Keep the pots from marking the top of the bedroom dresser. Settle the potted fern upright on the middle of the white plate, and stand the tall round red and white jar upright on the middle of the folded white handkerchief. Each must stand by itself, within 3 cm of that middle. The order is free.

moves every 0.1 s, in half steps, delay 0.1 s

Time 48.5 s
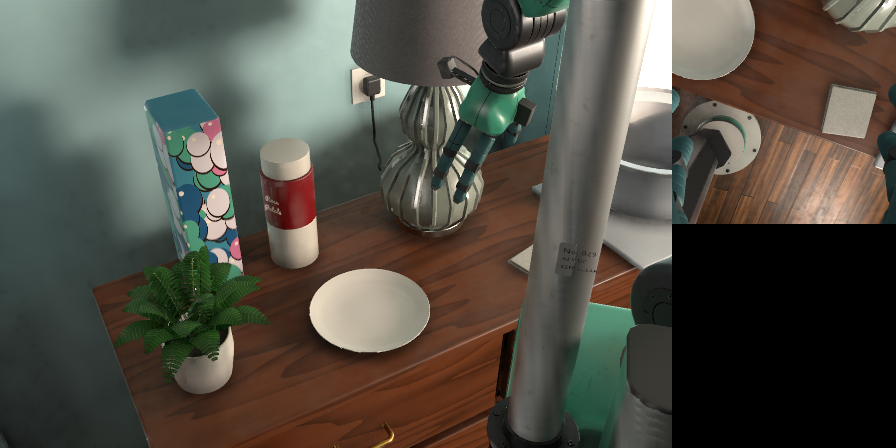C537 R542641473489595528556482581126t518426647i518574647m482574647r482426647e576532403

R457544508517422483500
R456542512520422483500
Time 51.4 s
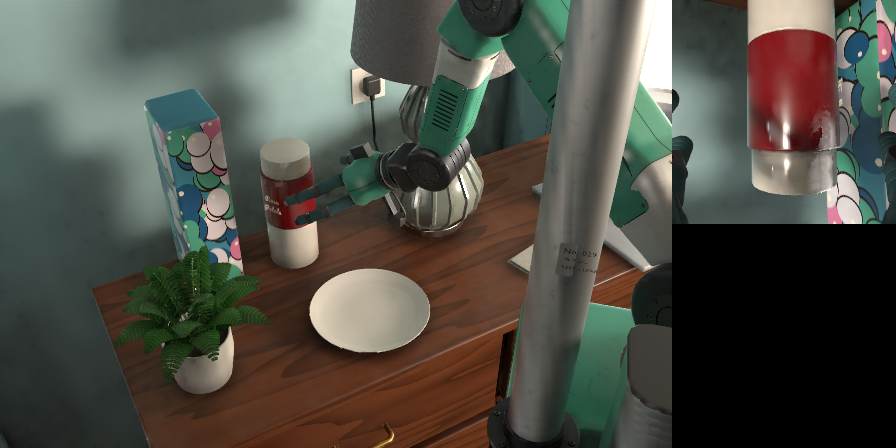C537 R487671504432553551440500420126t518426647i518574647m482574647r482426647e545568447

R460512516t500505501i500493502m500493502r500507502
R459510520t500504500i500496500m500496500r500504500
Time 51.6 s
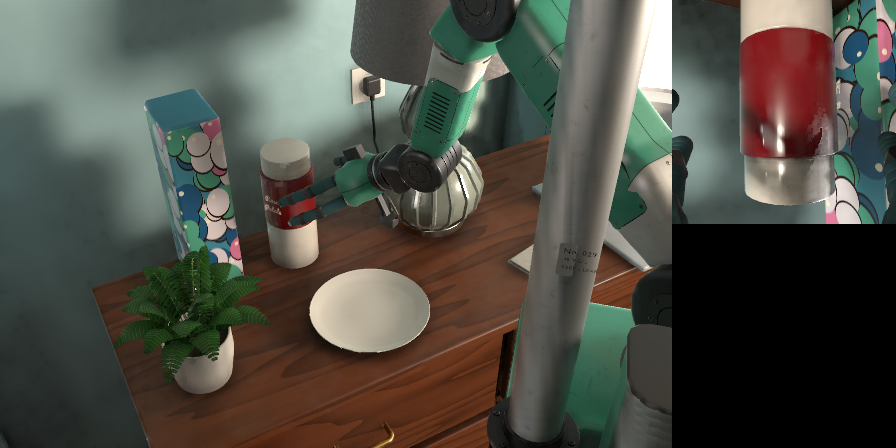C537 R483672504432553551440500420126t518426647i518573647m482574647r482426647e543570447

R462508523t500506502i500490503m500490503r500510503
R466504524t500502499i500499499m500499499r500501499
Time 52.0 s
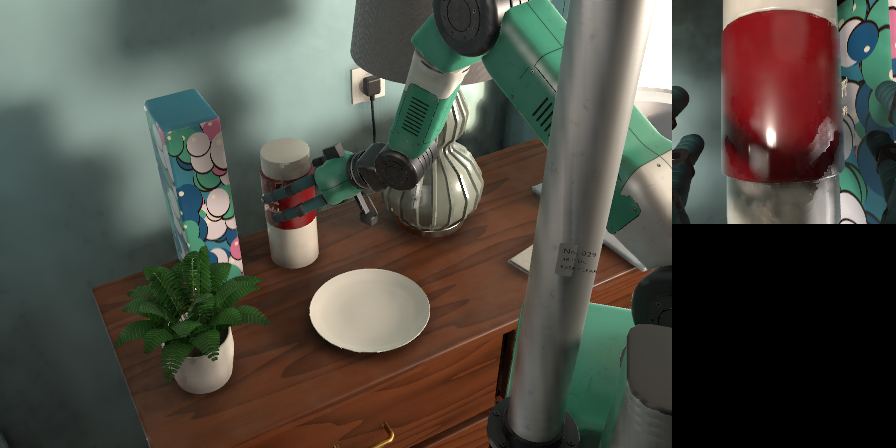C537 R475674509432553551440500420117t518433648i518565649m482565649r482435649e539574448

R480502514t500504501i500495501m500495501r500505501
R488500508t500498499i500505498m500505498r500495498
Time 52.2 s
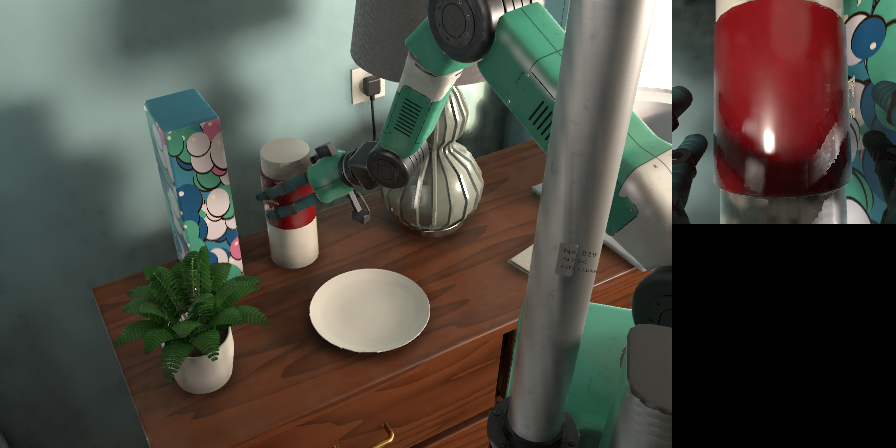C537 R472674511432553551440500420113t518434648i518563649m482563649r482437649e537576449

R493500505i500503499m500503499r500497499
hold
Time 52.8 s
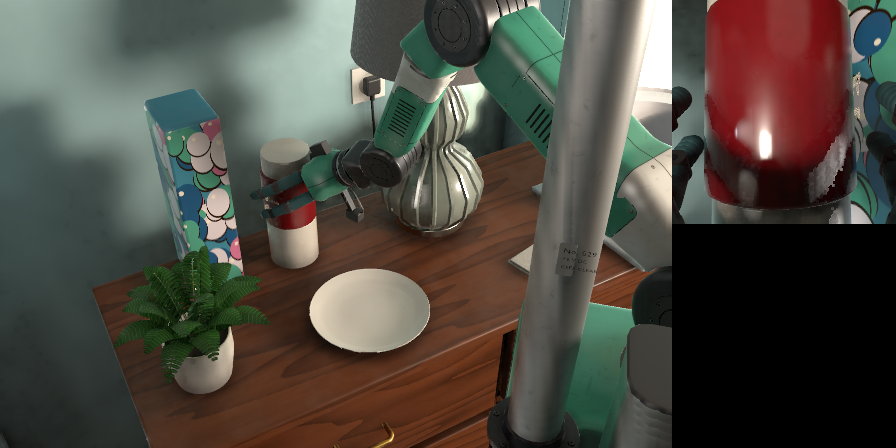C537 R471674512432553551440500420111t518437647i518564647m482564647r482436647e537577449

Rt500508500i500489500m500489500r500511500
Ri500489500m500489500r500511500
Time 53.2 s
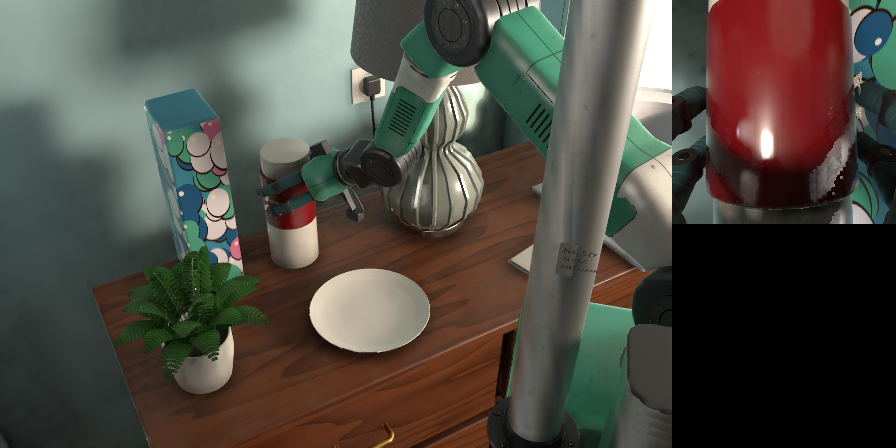C537 R471674513432553551440500420088t518446647i518551647m482550647r482448647e537577449

Rt500517501i500469497m500470497r500532497
Rt500527499i500458493m500459493r500544493
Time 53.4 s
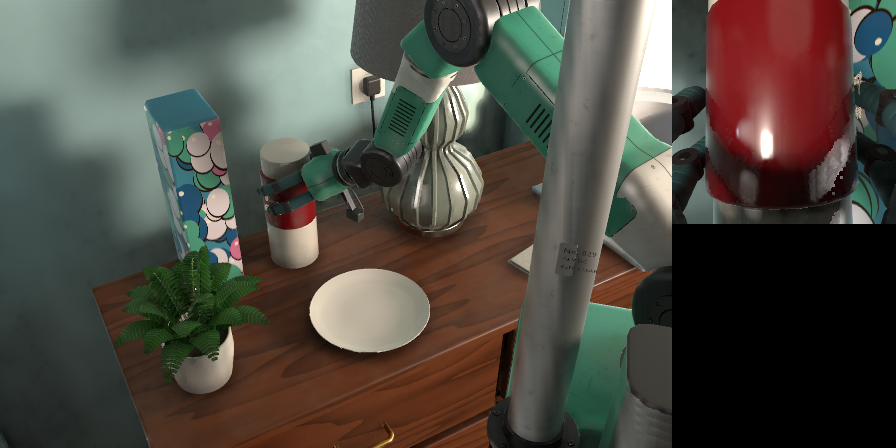C537 R471674512432553551440500420087t518446648i518549647m482548648r482448647e537577449

hold
hold
R500494500
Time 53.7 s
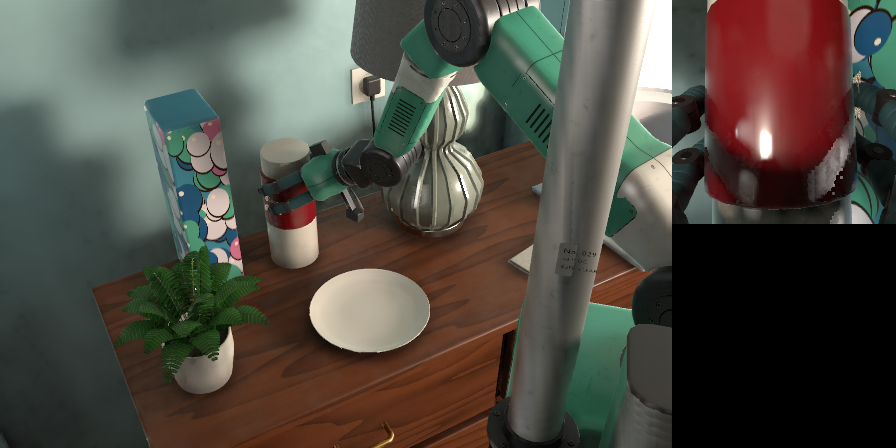C537 R471674512432553551439500420084t518448648i518548647m482547648r482449647e537577449

R500486500500500500500
R500470500
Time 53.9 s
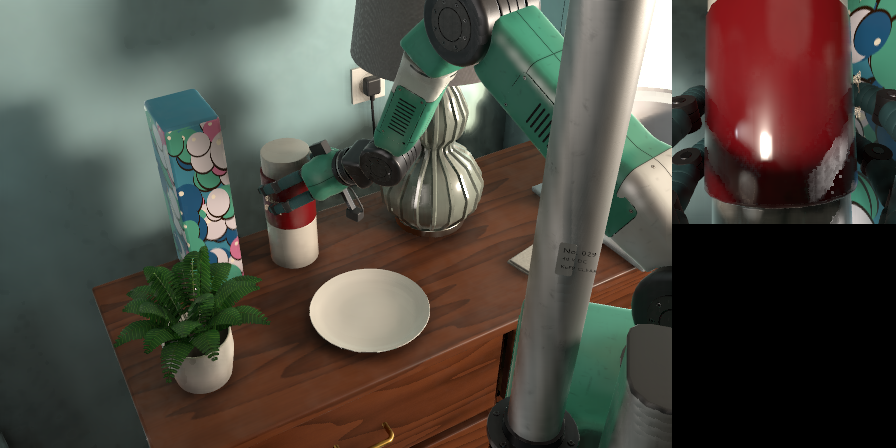C537 R471674512433553551439500420084t519448648i518548647m482547648r482449647e537576449

R500456500
R501448498
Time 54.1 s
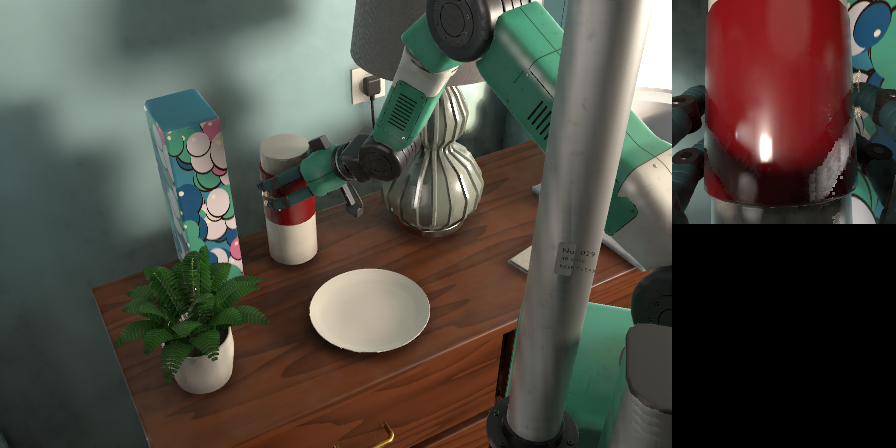C537 R471671512433553551440500420084t519448648i518548647m482547648r482449647e537575448

R503450500
R502462501
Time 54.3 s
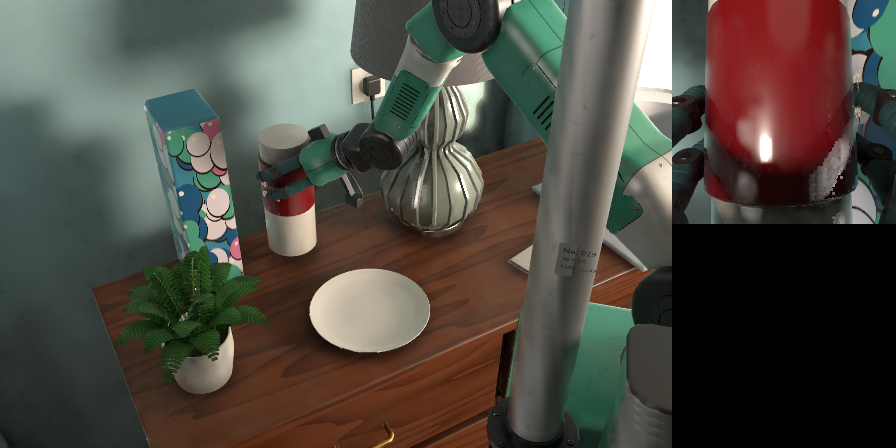C537 R471666512433553551439500420084t519448648i518548647m482547648r482449647e539571446

R500476500
R500488500
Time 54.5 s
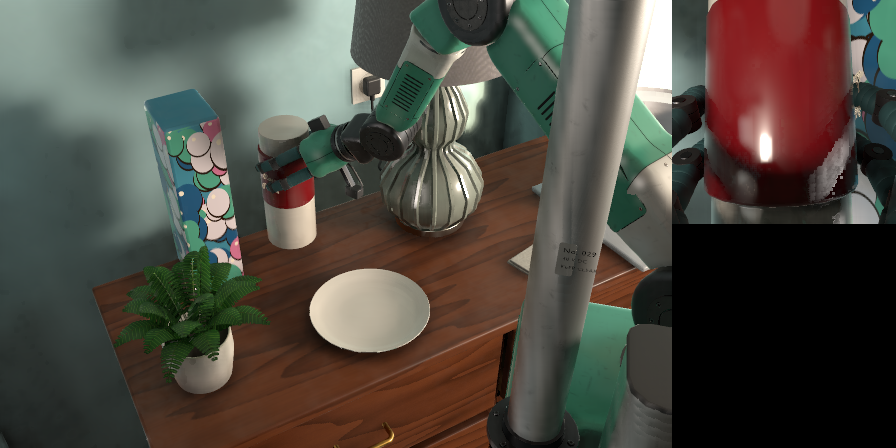C537 R471663513433553551439500420084t519448648i518548647m482547648r482449647e540569445

hold
R501496498
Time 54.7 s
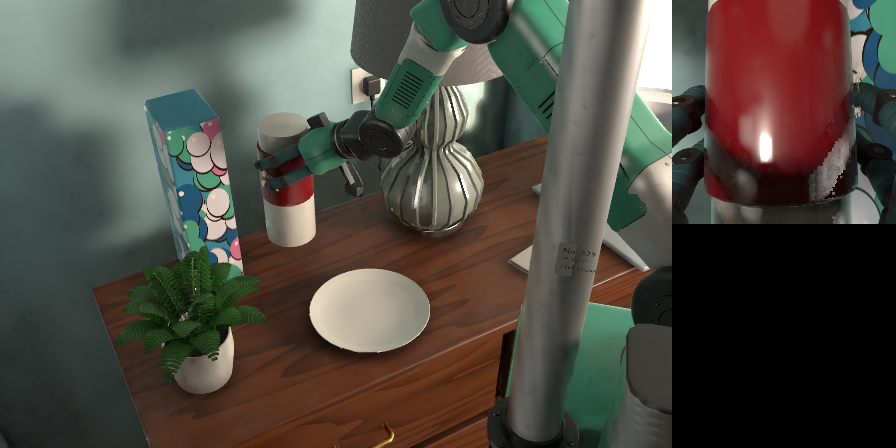C537 R471662513433553551439500420084t519448648i518548647m482547648r482449647e540568444

hold
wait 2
R510498495500504500500
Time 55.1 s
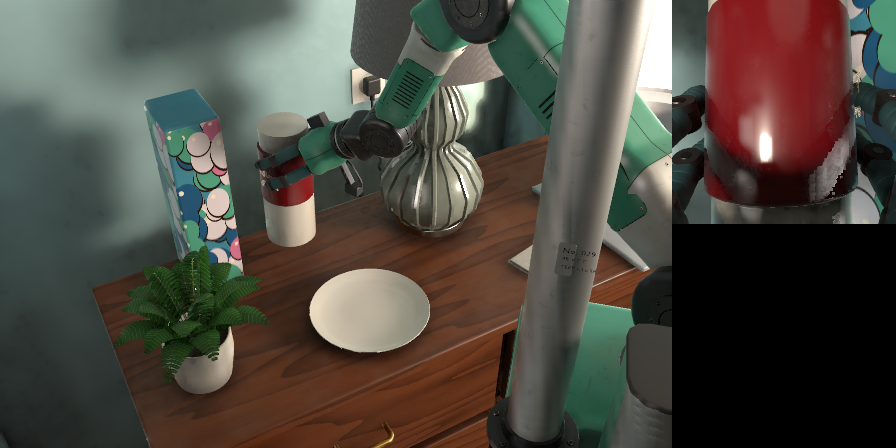C537 R471662513433553551439500420084t519448648i518548647m482547648r482449647e540568444

R525498490500510500500
R545498481500516500500
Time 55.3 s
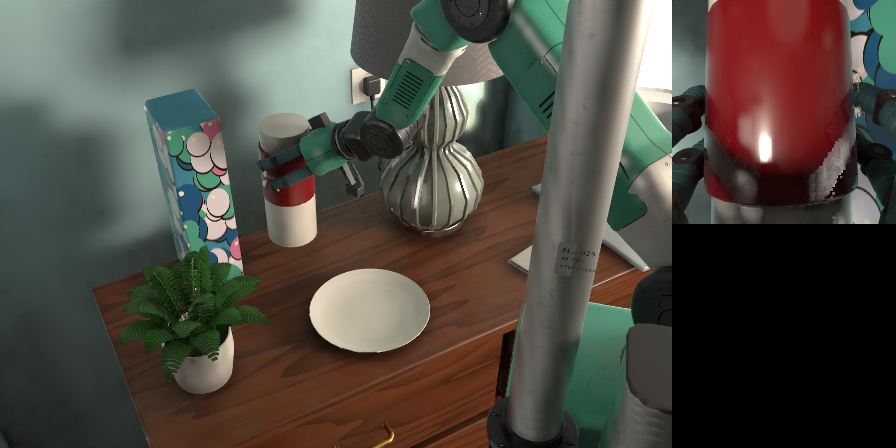C537 R472662512434553553438500422084t519448648i518548647m482547648r482449647e540568444

R562496474500524500500
R577498468500532500500
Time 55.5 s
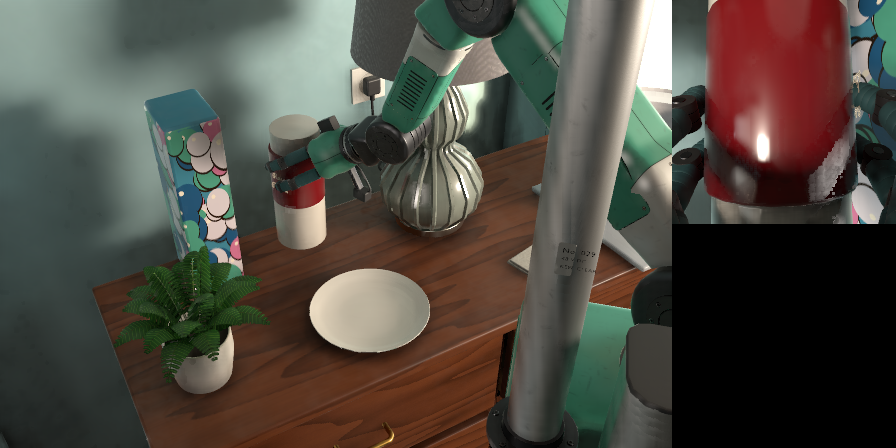C537 R477662510437553557433500426084t519448648i518548647m482547648r482449647e541566442

R588500465500536500500
R593500461500538500500
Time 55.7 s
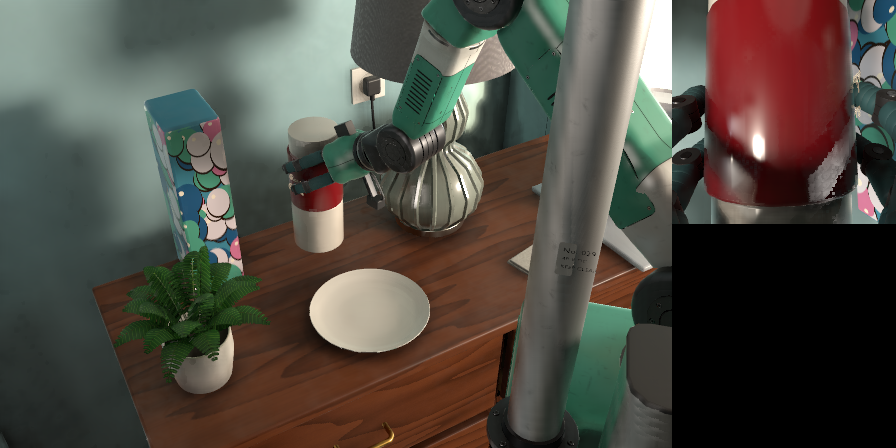C537 R486662507444553564424500435084t519448648i518547647m482547648r482449647e542562440

R593498461501540498500
R592500463501540498500
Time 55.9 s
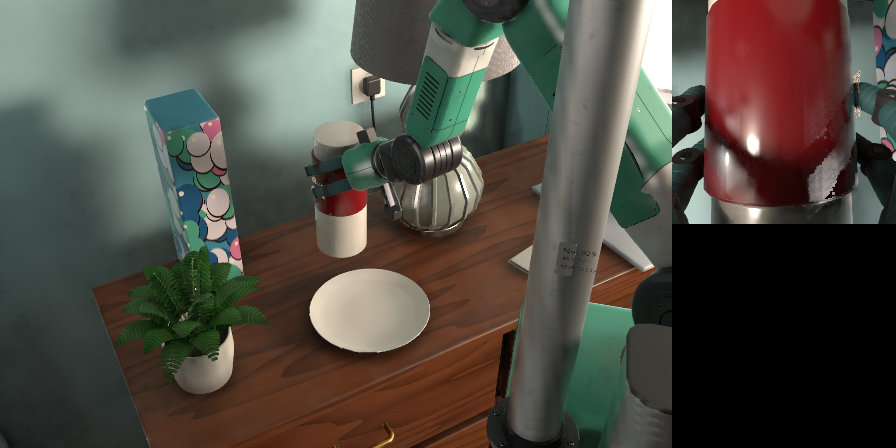C537 R496662503454553571416499446084t519448648i518547647m482546648r482449647e543560437

R592500463500540500500
R592500463500540500500
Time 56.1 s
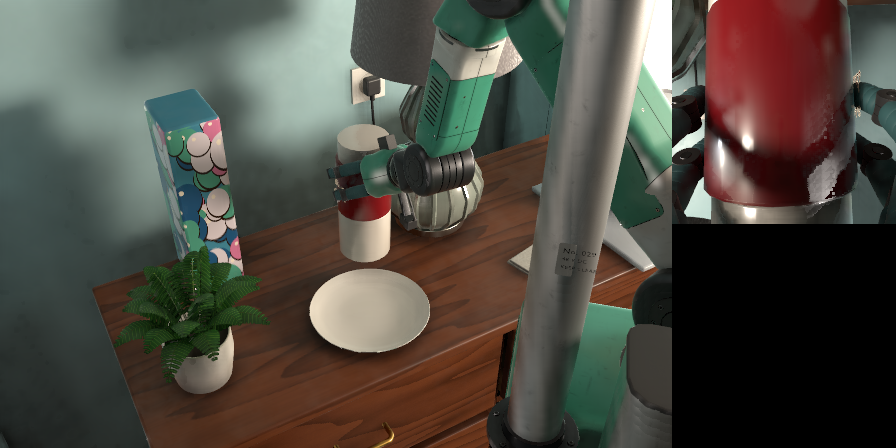C537 R506663500464553577409500458084t519448648i518547647m482546648r482449647e543557435

R592500463500538500500
R591500467500538500500
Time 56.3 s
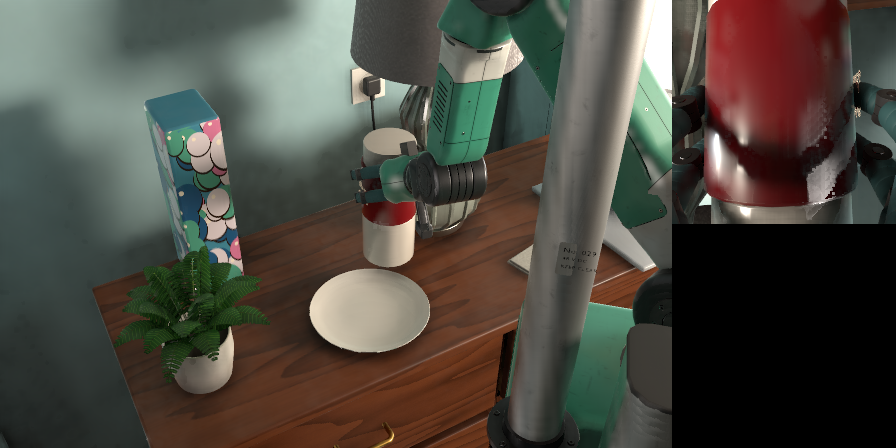C537 R516663496475553581404500471084t519448648i518547647m482546648r482449647e543556432

R592500476500540500500
R590500487500538500500
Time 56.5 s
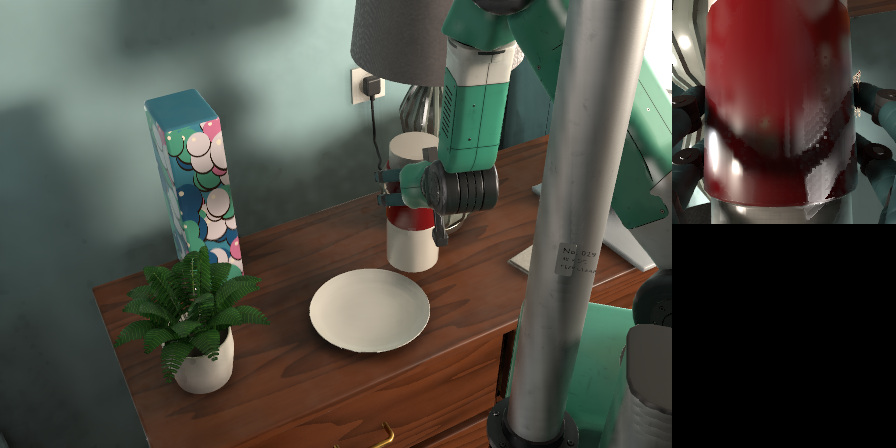C537 R526663493486553584401500484084t519448648i518547647m482546648r482449647e543555431

R588502496500538500500
R590500506500540500500
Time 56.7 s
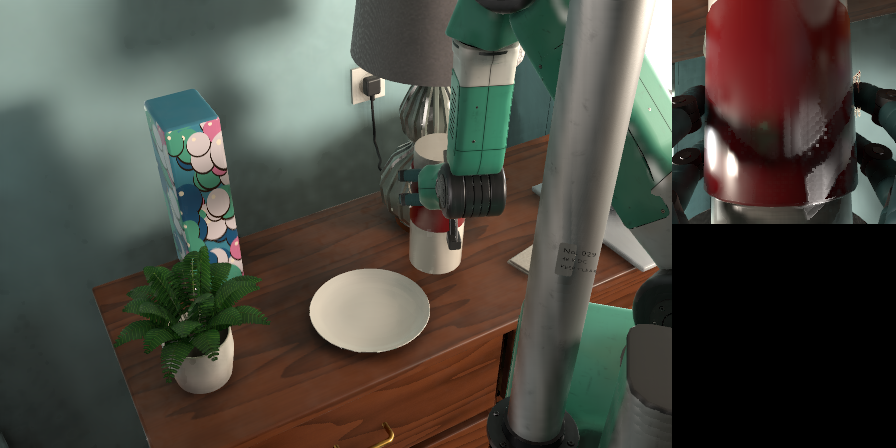C537 R535663492498553585400500498084t519448648i518547647m482546648r482449647e543555431

R587502512500540500500
R588502514500540500500
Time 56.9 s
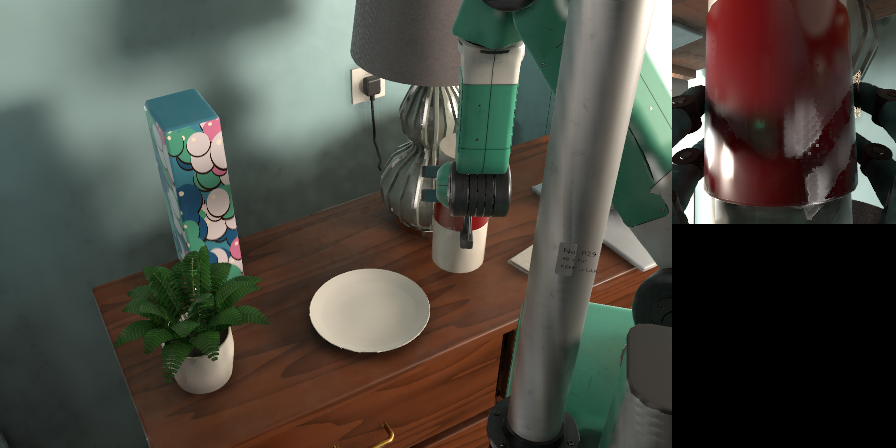C537 R545663493510553584401500512084t519448648i518547647m482546648r482449647e544555432

R588502514501540498500
R588500514501538498500
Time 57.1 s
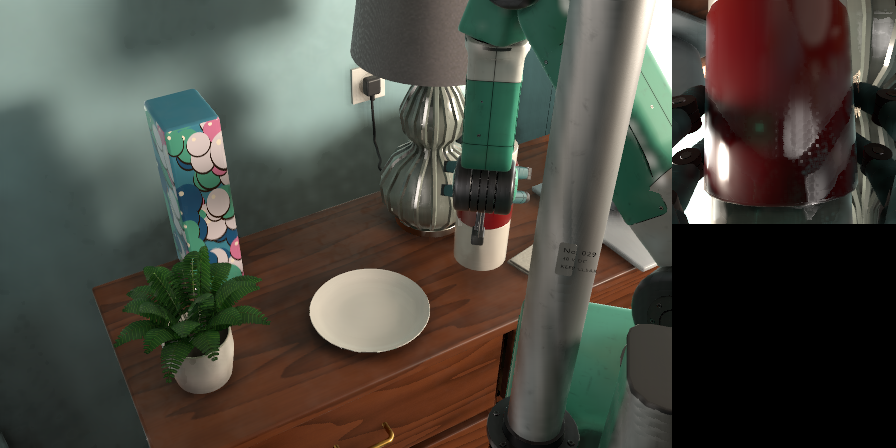C537 R554664494521553582403500526084t519448648i518547647m482546648r482449647e546555434

R588500514500538500500
R590500514500540500500
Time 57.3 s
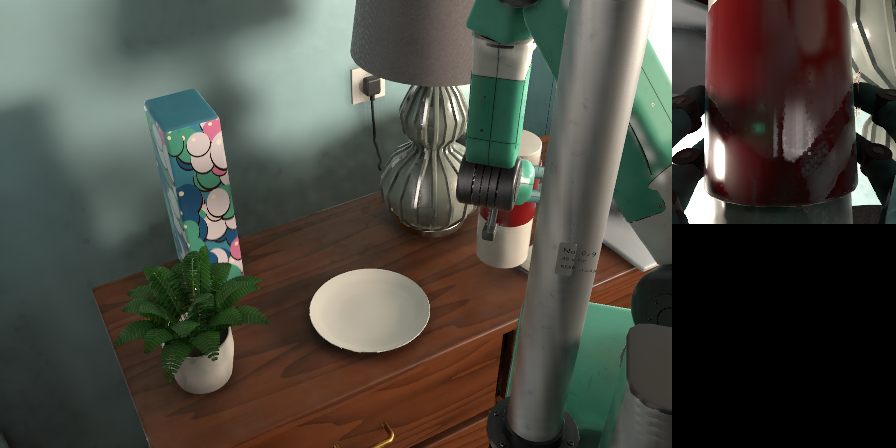C537 R564664496533553578408500538084t519448648i518547647m482546648r482449647e549556437

R588500514500538500500
R578500514500534500500
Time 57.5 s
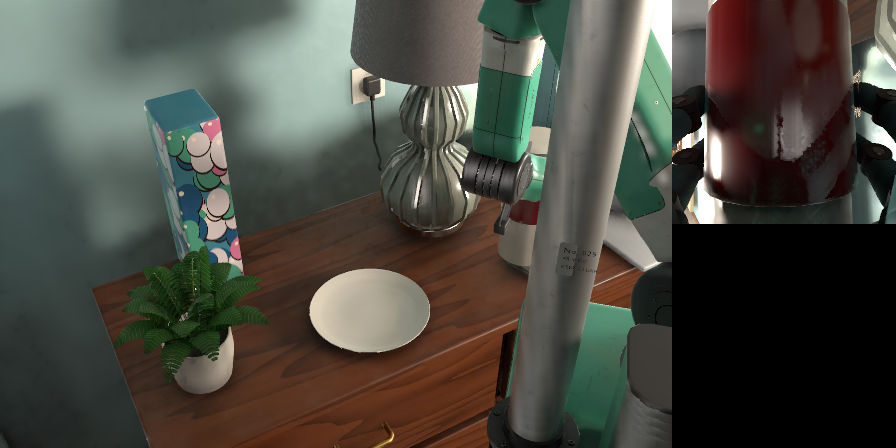C537 R574664497543553573414500551084t519448648i518547647m482546648r482449647e552556440

R567500510500530500500
R547498506500522500500
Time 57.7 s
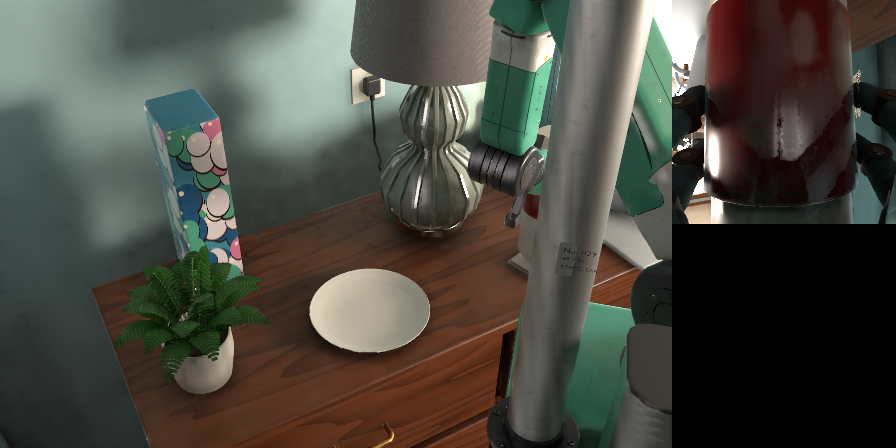C537 R582665499551553567421500561084t519448648i518547647m482546648r482449647e556557442

R530496505501514498500
hold
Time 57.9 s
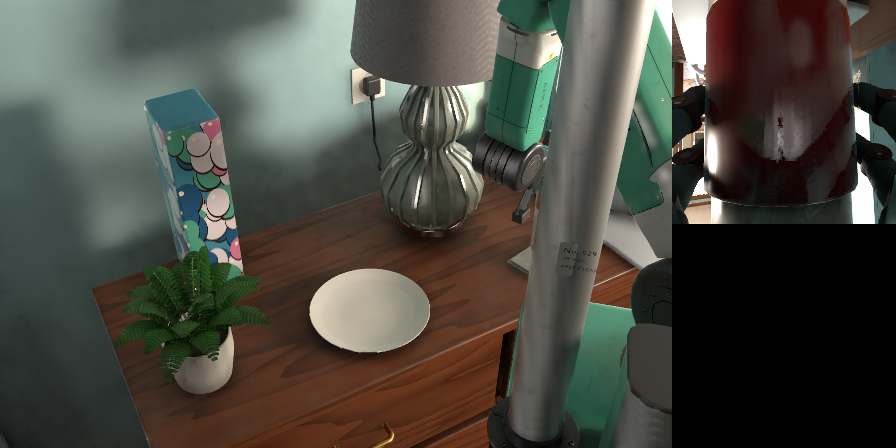C537 R587665499556553563425500566084t519448648i518547647m482546648r482449647e558557444

R503498500
hold
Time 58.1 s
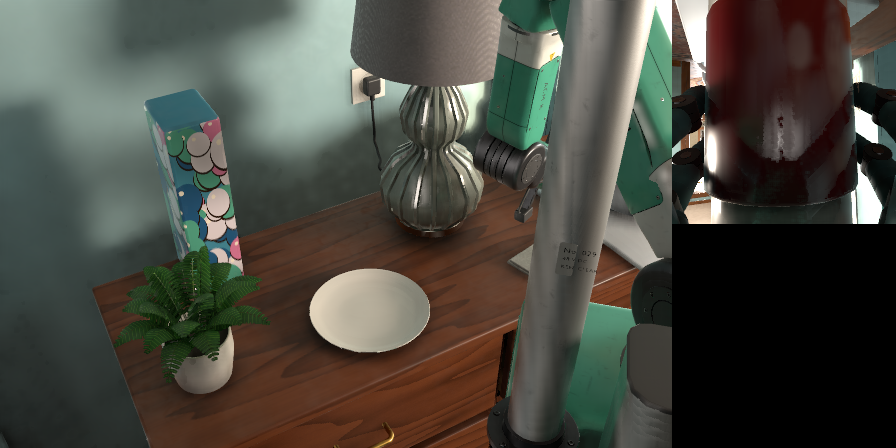C537 R588664499557553563426500568084t519448648i518547647m482546648r482449647e559558445

hold
R496508499
R493518499
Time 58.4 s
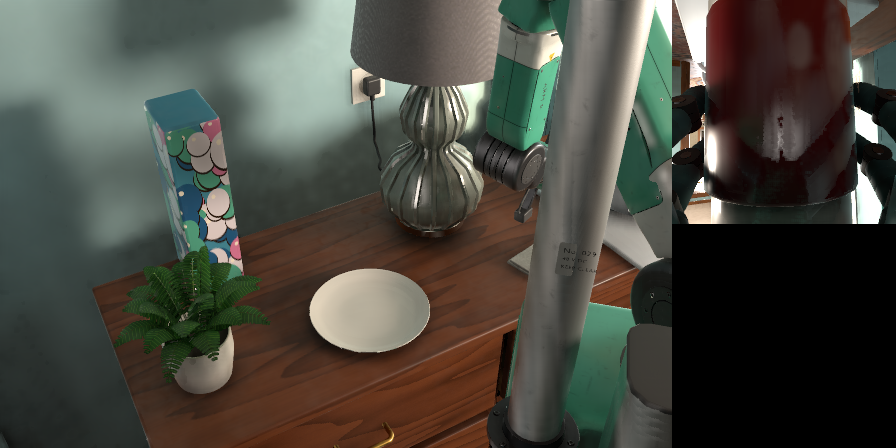C537 R588665499557553563426500568084t519448648i518547647m482546648r482449647e559558445

R492528501
R492530501
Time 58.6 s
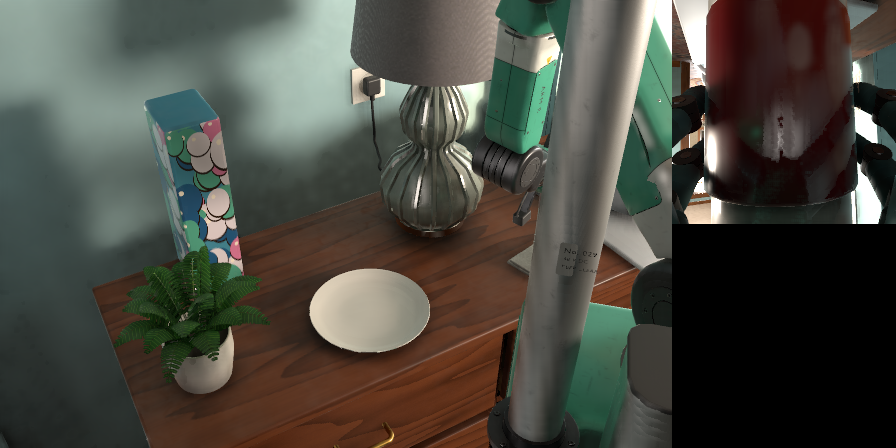C537 R587667499557553563426500568084t519448648i518547647m482546648r482449647e557559446

R494522498
R497512497
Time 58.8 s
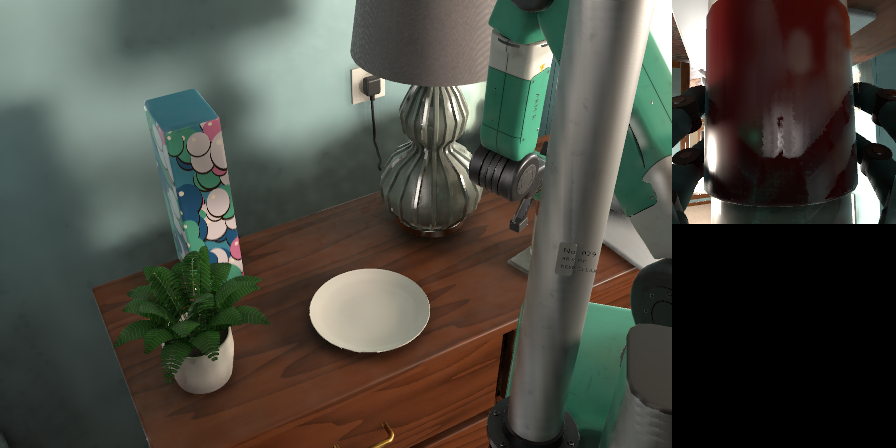C537 R586670500557553563426500568084t519448648i518547647m482546648r482449647e556563448

hold
hold
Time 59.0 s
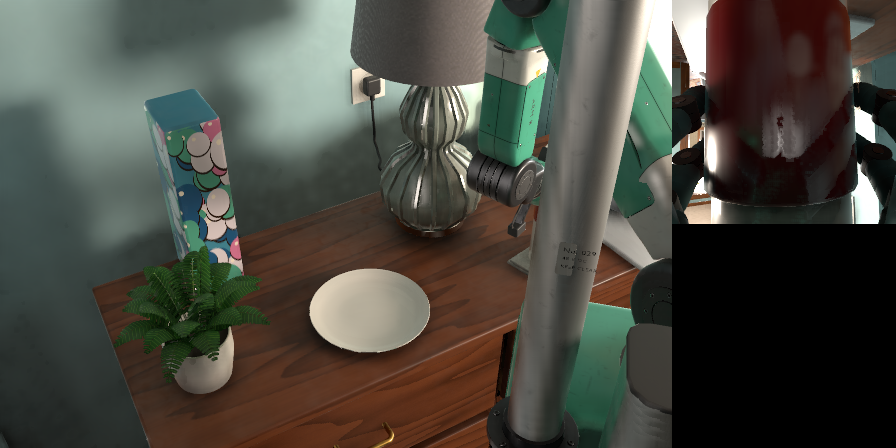C537 R586672500557552563426500568084t519448648i518547647m482546648r482449647e555564449

R500504500t500518500i500470496m500471496r500533496
Rt500506500i500490500m500490500r500512500
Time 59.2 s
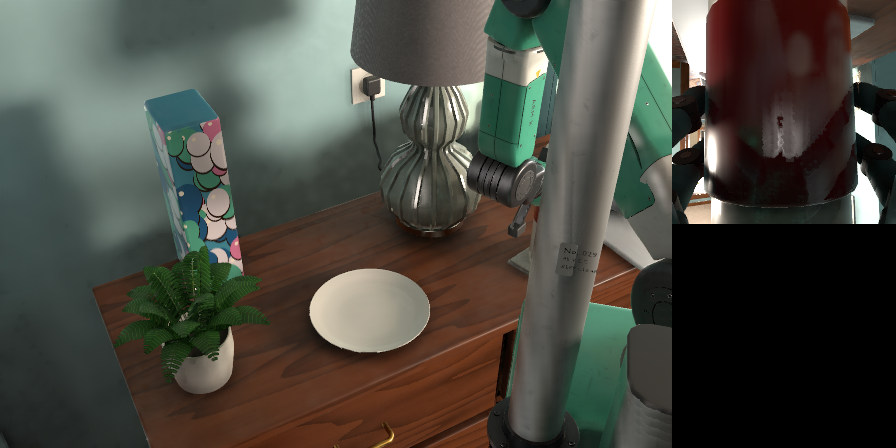C537 R586672500557552563426500568084t519448648i518547647m482546648r482449647e555564449

Rt500499500i500501500m500501500r500499500
Rt500497500i500503500m500503500r500497500
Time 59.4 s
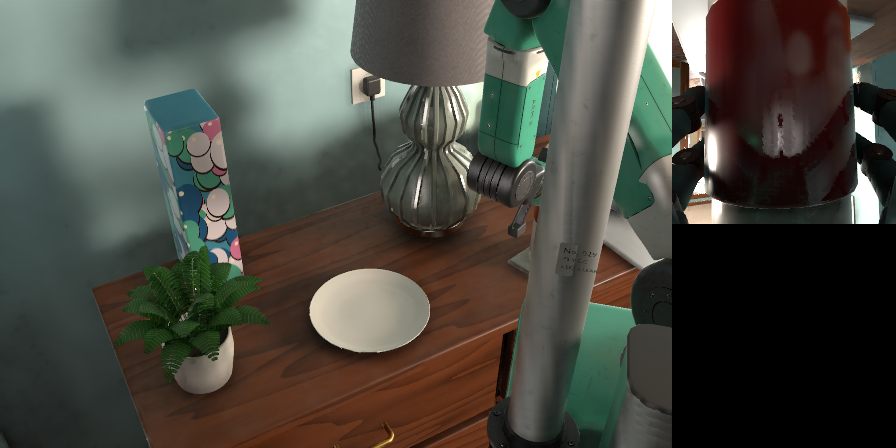C537 R586672500557552563426500568085t518447648i518548647m482547648r482449647e555564450

hold
hold
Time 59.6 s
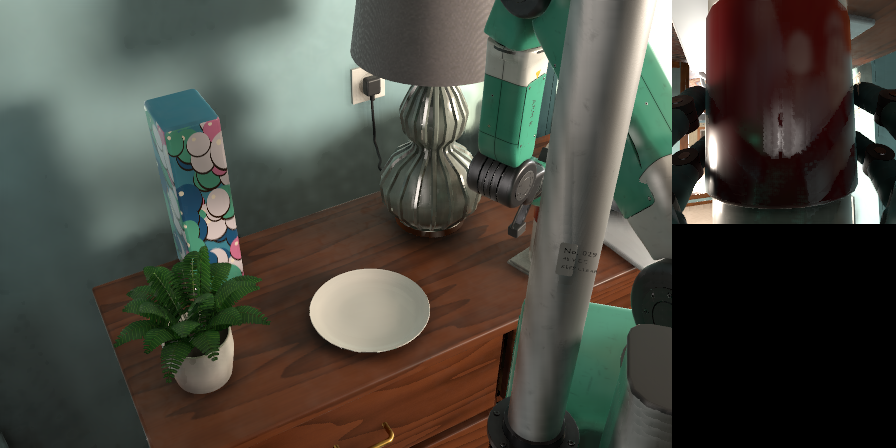C537 R586672500557552563426500568088t518446648i518550647m482549648r482447647e555564450

Rt500494499i500506500m500507500r500494500
R497500497t500483499i500519500m500522499r500482500
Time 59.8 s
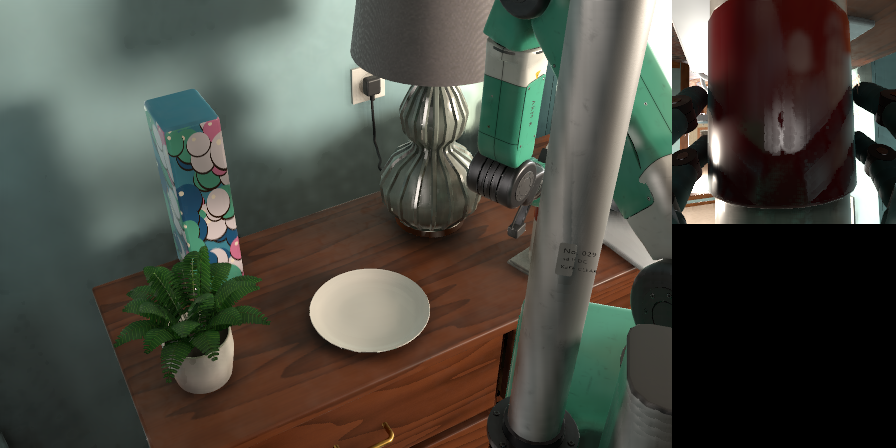C537 R586672500557553563426500568090t518445648i518551647m482550648r482446647e555564450

R495500496t500484500i500522500m500524499r500482500
Rt500490500i500516499m500516499
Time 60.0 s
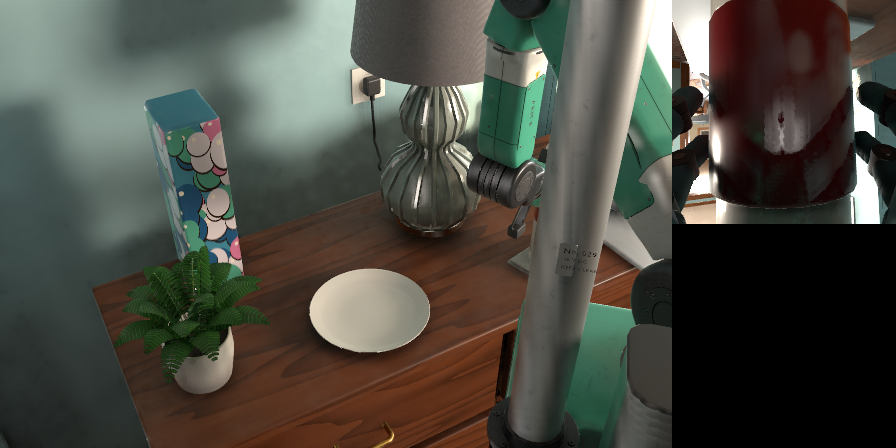C537 R586672499557553563426500568104t518438647i518558648m482558648r482439648e555564450

Rt500495499m500505499r500496499
hold
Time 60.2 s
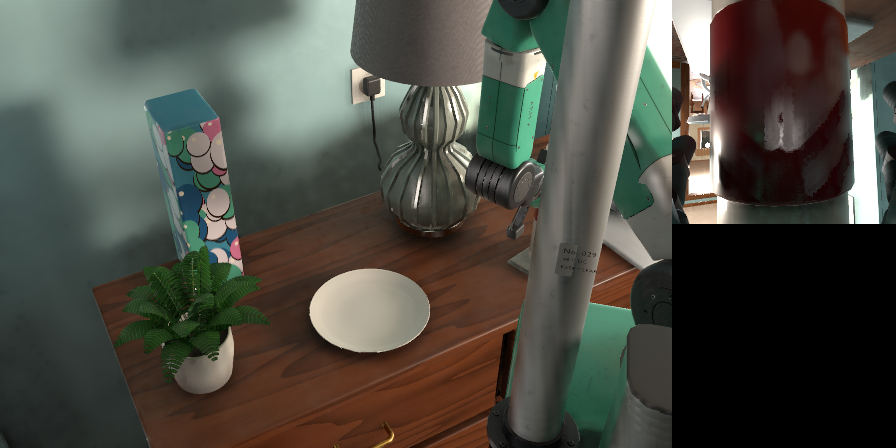C537 R585672499557553563426500568126t518428647i518572647m482574647r482427647e554564449

Rt500499500
R498498499
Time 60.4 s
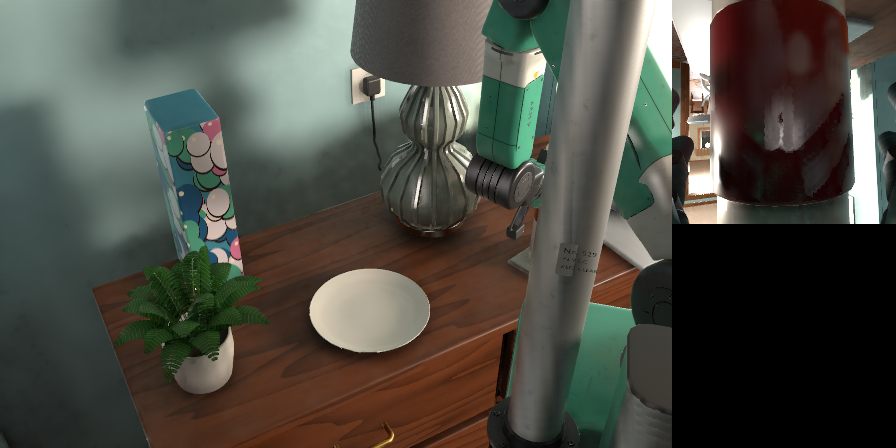C537 R586672499557553563426500568126t518426647i518573647m482574647r482427647e554564449

R498496496499500502500t500501500
R492492491495500503500
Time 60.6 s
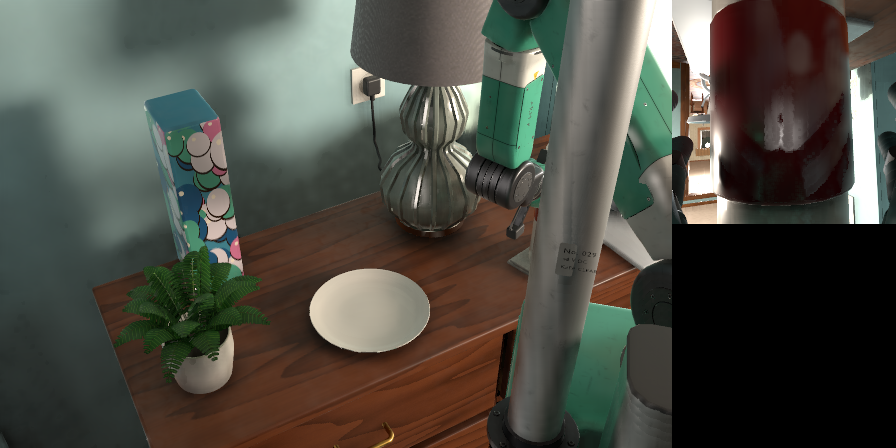C537 R585672499557553563426500568126t518426647i518573647m482574647r482426647e554564449

R480484477492500506500
R467478464491500508500
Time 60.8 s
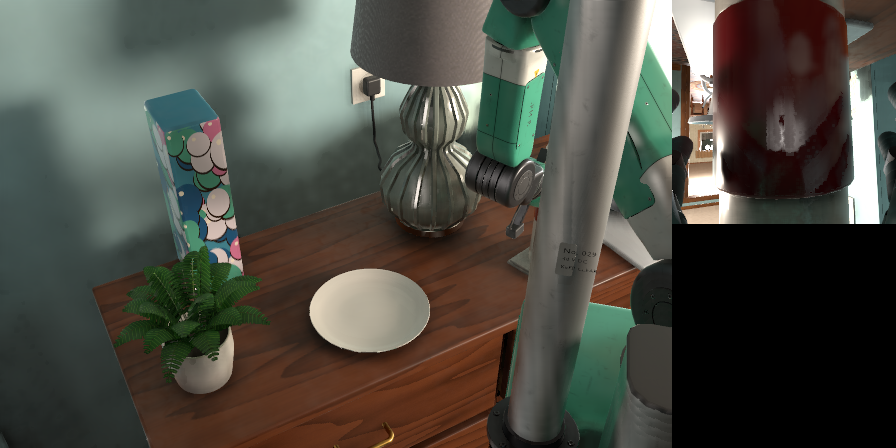C537 R585671498557554562426500568126t518426647i518573647m482574647r482426647e555563448

R453468450488500511500
R443464438484500515500
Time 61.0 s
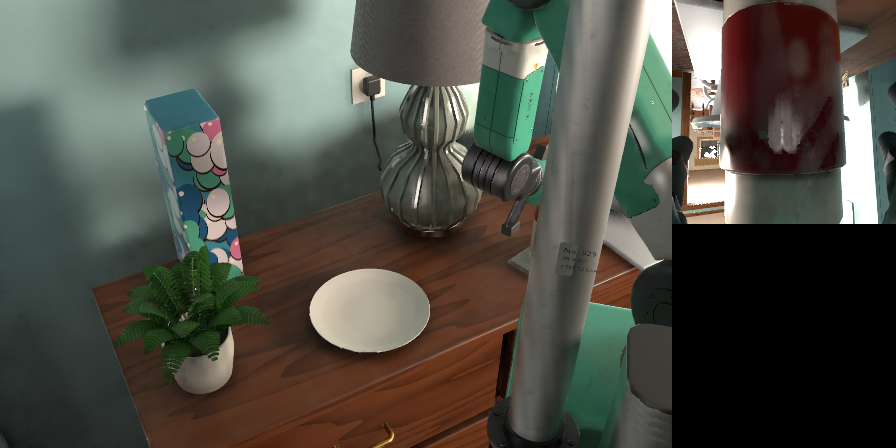C537 R582669495555558560426500568126t518426646i518573647m482574647r482426647e554559444

R438468434483498514500
R437480435482494511500
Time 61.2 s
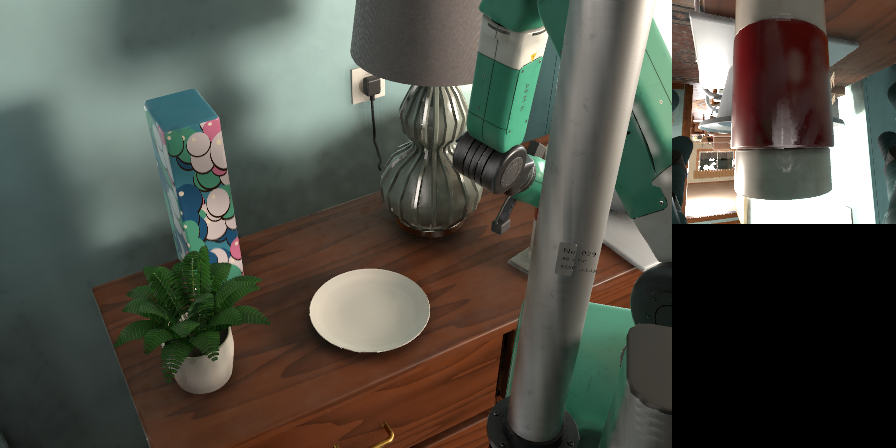C537 R576666488552563557426500567126t518426646i518573647m482574647r482426647e553553436

R437504444484486507500
R435524453487478502500
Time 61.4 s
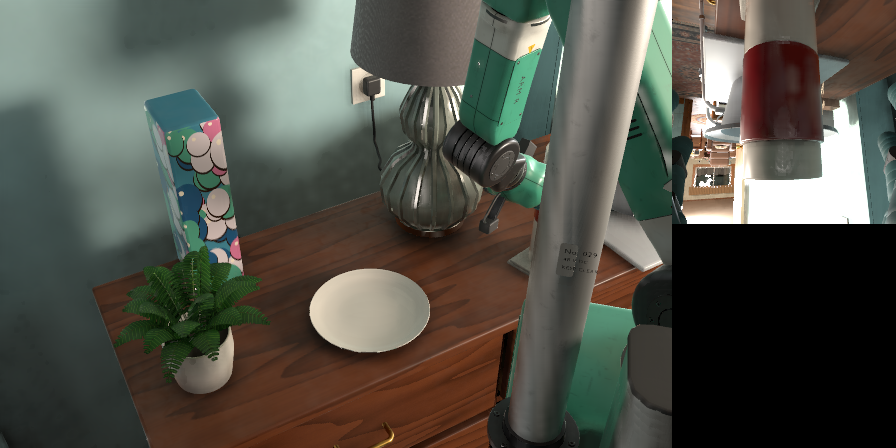C537 R569663481548569554425501566126t518426646i518573647m482574647r482426647e552548429

R433542461491470498500
R429554466493464496500
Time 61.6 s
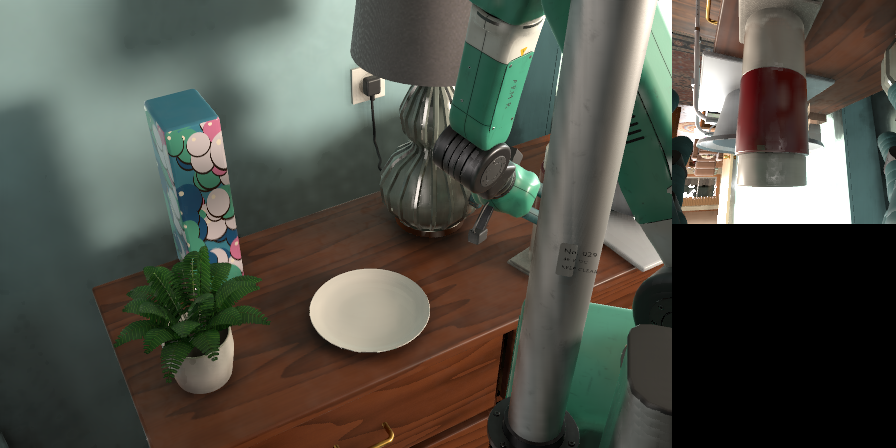C537 R562666476543572555420503560126t518426646i518573647m482574647r482426647e549548426

R425554468494462495500
R422550465494460495500
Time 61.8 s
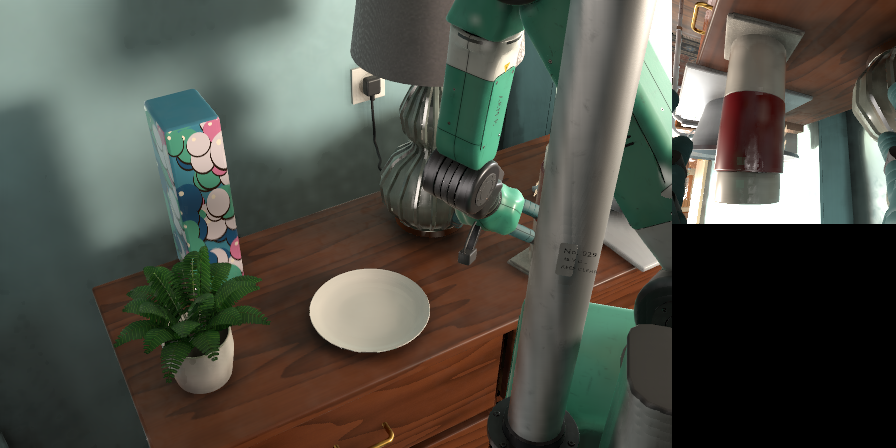C537 R555671473537573558413505549126t518426646i518573647m482574647r482426647e542552425

R423544461494460498500
R423542458494460498500
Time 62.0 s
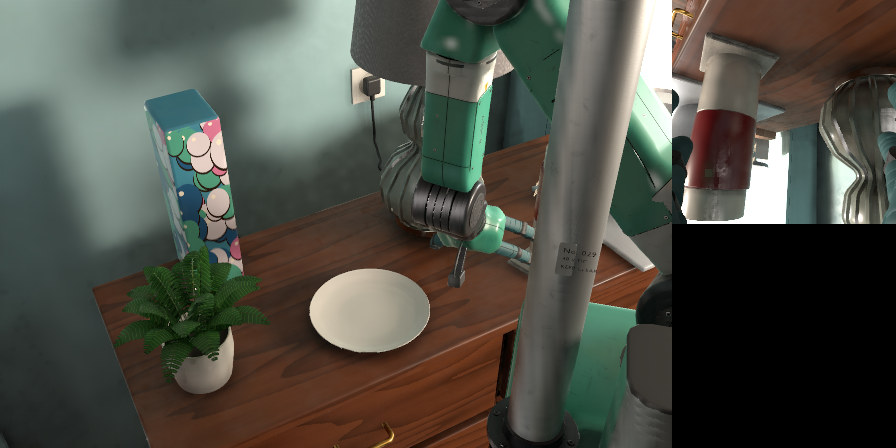C537 R546676469531573561407508536126t518426646i518573647m482574647r482426647e535556424

R423538458497460497500
R421536457498460499500
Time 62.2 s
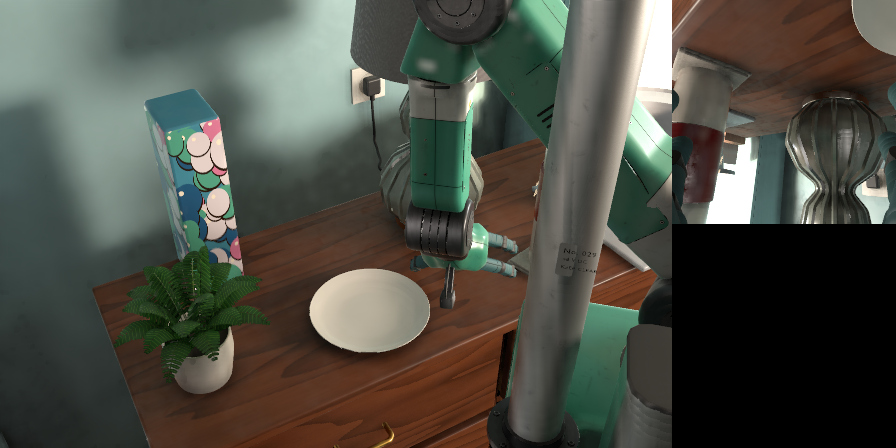C537 R538681465522574564403510523126t518426646i518573647m482574647r482426647e529559422

R426534455498462499500
R426532455498462499500
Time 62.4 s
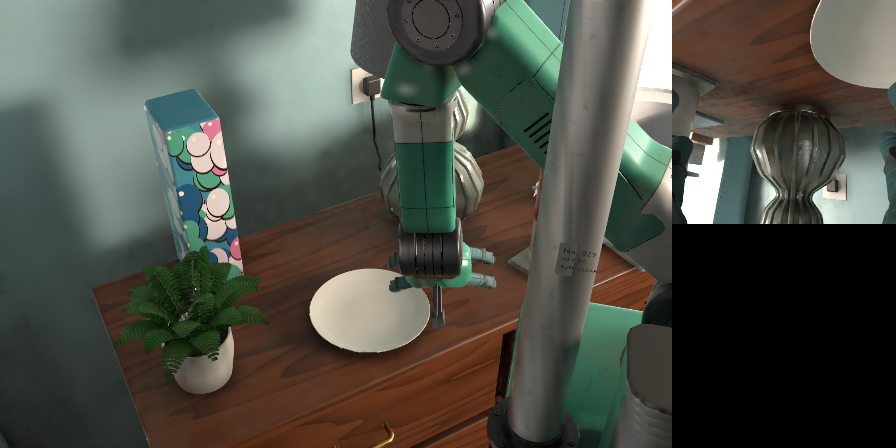C537 R529685460514574566401511508126t518426646i518573647m482574647r482426647e523563418

R424530454501460498500
R427526453503460500500
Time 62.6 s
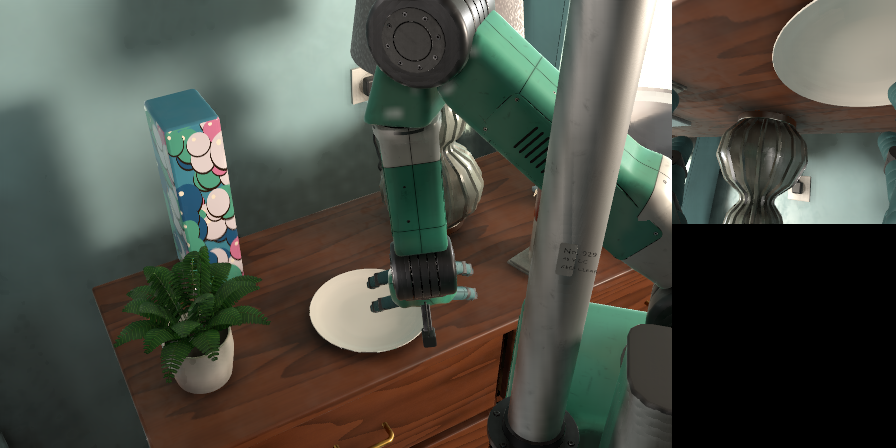C537 R521688456505574567401512495126t518426646i518573647m482574647r482426647e517566414

R428524452504460501500
R428522452505460504500
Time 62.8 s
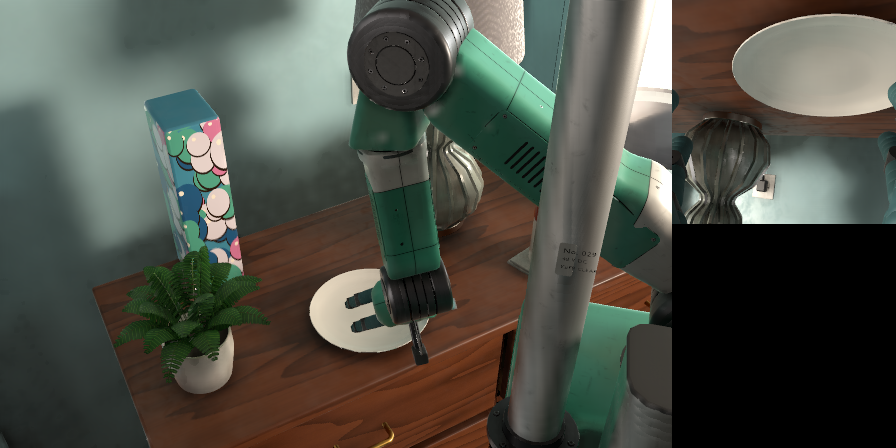C537 R513691451496573568403513481126t518426646i518573647m482574647r482426647e513569410

R427520453506460505500
R427516453506462508500
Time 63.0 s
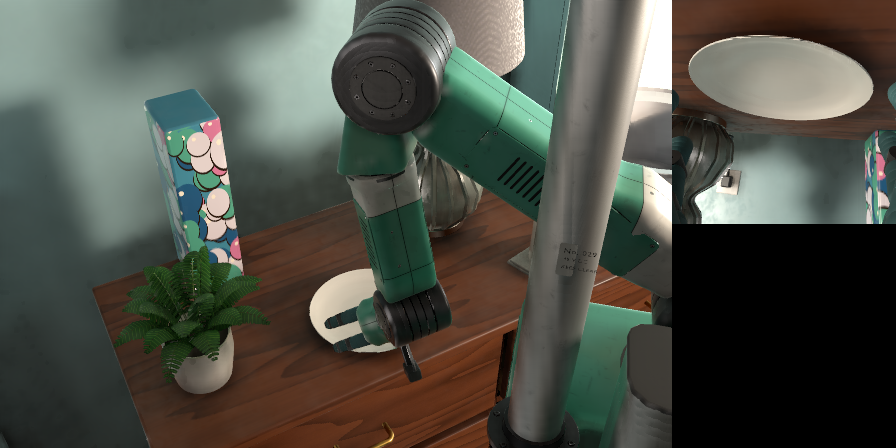C537 R506693446486572568406512467126t518426646i518573647m482574647r482426647e509573405

R427512453508462509500
R428510455508464512500
